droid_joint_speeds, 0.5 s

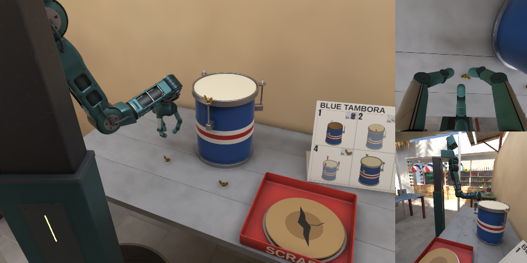R joints 46 12 90 40 -96 100, 389 -224 109, 1 -2 -100, -77 -64 1, 34, tips 0 -25 152, 22 13 153, -22 13 152. Torso joints 714. Base. Camera -701 -432 831, 83 6 -55, 5 -100 -4

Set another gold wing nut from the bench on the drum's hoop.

[0.28, -0.27, 0.00, 0.00, 0.30, 0.00, 0.77, 0.000, 0.000, 0.000, 0.000, 0.000, 0.000, 0.000, 0.000, 0.000, 0.000, 0.000, 0.000, 0.000]
